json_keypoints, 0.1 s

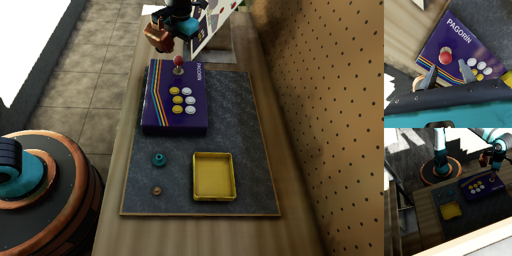R 736 19 151, 0 -1 -100, 53 -85 1, 52. Camera 539 -540 600, 25 50 -83, 93 -35 8
{"arm": {"points": [735.6, 19.4, 270.9, 716.8, 49.4, 150.7, 754.7, -11.8, 151.1]}}

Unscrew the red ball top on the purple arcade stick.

{"arm": {"points": [744.0, 31.1, 267.6, 733.5, 64.9, 147.4, 754.2, -4.0, 147.8]}}
